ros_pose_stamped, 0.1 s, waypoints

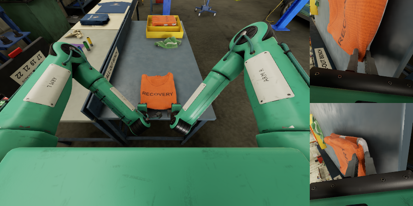R 472 -115 834, 82 -1 -58, -58 1 -82, 15. L 475 68 836, 83 1 -56, -56 1 -83, 14. Base. Head 0 56. Camera 126 0 1394, 56 0 -83, 0 -100 0
right_pose: {position: {x: 0.4723, y: -0.1150, z: 0.8341}, orientation: {x: -0.625, y: 0.631, z: -0.325, w: 0.324}}
right_gripper: {position: 0.0151}
left_pose: {position: {x: 0.4749, y: 0.0680, z: 0.8356}, orientation: {x: -0.622, y: 0.626, z: -0.329, w: 0.336}}
left_gripper: {position: 0.0143}
base: {forward: 0.0000, left: 0.0000, turn_left: 0.000}
head: {pan: 0.001, tilt: 0.976}

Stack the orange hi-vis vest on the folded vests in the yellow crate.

right_pose: {position: {x: 0.4757, y: -0.1165, z: 0.8527}, orientation: {x: -0.626, y: 0.629, z: -0.326, w: 0.327}}
right_gripper: {position: 0.0081}
left_pose: {position: {x: 0.4788, y: 0.0687, z: 0.8557}, orientation: {x: -0.624, y: 0.627, z: -0.326, w: 0.335}}
left_gripper: {position: 0.0071}
base: {forward: 0.0004, left: 0.0000, turn_left: 0.000}
head: {pan: 0.008, tilt: 0.976}
